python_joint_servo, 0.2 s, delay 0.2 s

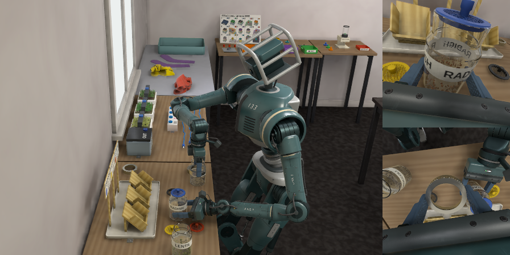R joints 77 8 -83 104 -101 98 -77, 350 44 187, 0 0 -100, 15 99 0, 72. L joints -7 31 -32 105 -19 -8 -138, 455 114 40, 84 -48 -24, -50 -87 0, 76. Torso joints 427. Base. Camera 848 1614 1193, -26 -86 -44, -96 27 2
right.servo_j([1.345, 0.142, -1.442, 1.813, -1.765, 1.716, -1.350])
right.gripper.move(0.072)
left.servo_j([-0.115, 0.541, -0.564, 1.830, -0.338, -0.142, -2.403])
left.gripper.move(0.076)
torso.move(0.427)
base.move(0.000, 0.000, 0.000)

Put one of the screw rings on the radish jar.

right.servo_j([1.419, -0.009, -1.473, 1.439, -1.732, 1.649, -2.237])
right.gripper.move(0.062)
left.servo_j([-0.115, 0.541, -0.564, 1.831, -0.338, -0.142, -2.404])
left.gripper.move(0.066)
